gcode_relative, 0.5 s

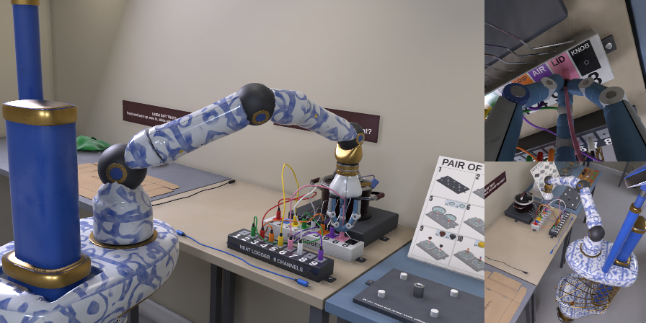R 496 -395 79, 0 0 -100, -94 -35 0, 3, tips 0 -11 148, 5 9 147, -7 4 149. Base. Camera -822 -814 590, 84 48 -24, 50 -87 4

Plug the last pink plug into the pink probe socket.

G91 G1 X0.3 Y-1.0 Z0.4 A0.0 B0.0 C0.0 S3.9
M100 (thumb) 0.0 -1.0 -1.5
M100 (index) 7.9 -6.4 0.5
M100 (middle) -5.6 2.7 0.1
